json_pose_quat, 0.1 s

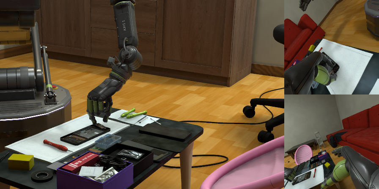R 580 -169 519, 6 86 -50, 97 6 22, 96, tips 15 -12 123, 21 106 124, 4 106 125, -13 107 122, -28 104 102. L 520 296 304, 4 -1 -100, -29 96 -2, 12, tips 15 -28 124, 15 -65 126, 7 -44 74, -10 -40 66, -21 -39 59. Camera 1878 70 796, -93 25 -28, 25 97 2
{"right": {"position": [0.580, -0.169, 0.519], "rotation": [0.291, -0.551, -0.668, -0.406], "gripper": 0.096, "thumb": [0.015, -0.012, 0.123], "index": [0.021, 0.106, 0.124], "middle": [0.004, 0.106, 0.125], "ring": [-0.013, 0.107, 0.122], "little": [-0.028, 0.104, 0.102]}, "left": {"position": [0.520, 0.296, 0.304], "rotation": [0.021, -0.146, 0.989, -0.006], "gripper": 0.012, "thumb": [0.015, -0.028, 0.124], "index": [0.015, -0.065, 0.126], "middle": [0.007, -0.044, 0.074], "ring": [-0.010, -0.040, 0.066], "little": [-0.021, -0.039, 0.059]}}

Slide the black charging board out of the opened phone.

{"right": {"position": [0.579, -0.169, 0.519], "rotation": [0.291, -0.551, -0.668, -0.407]}, "left": {"position": [0.515, 0.295, 0.301], "gripper": 0.011, "thumb": [0.015, -0.027, 0.124], "middle": [0.007, -0.044, 0.073]}}
